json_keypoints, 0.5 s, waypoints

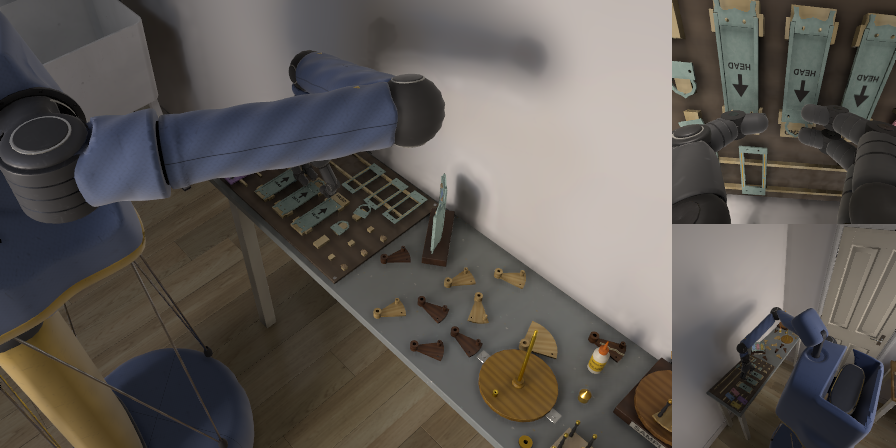R 634 -27 842, 1 -1 -100, -13 99 -1, 36, tips 0 -30 159, 15 29 160, -15 28 160. Base. Camera 58 -1063 2033, 34 57 -75, 82 -57 -5
{"arm": {"points": [633.5, -25.8, 961.6, 638.0, -54.5, 841.9, 630.6, 0.8, 841.4], "thumb": [0.0, -29.8, 158.5], "index": [15.2, 28.5, 160.3], "middle": [-15.2, 28.4, 160.1]}, "base": [0.0, 0.0, 0.000]}

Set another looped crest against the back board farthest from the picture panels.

{"arm": {"points": [609.9, -146.7, 964.6, 613.6, -175.3, 844.9, 607.4, -120.5, 844.4], "thumb": [0.0, -28.9, 158.5], "index": [15.2, 28.1, 160.1], "middle": [-15.2, 27.9, 160.0]}, "base": [0.0, 0.1, 0.001]}
